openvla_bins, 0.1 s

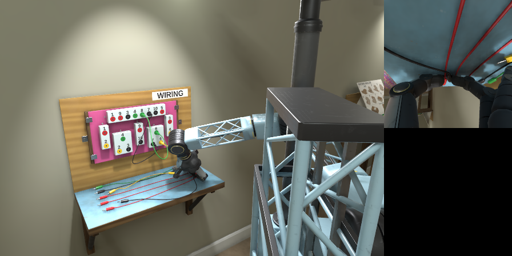R 22 234 1274, 29 64 71, -73 -33 60, 13, tips 0 -20 157, 30 125 157, 0 17 160, -30 121 160. Base. Camera 1342, -1 -96 -29

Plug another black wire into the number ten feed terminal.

128 128 128 128 128 128 16 128 131 127 128 128 128 128 128 127 128 128 128 128 128 128
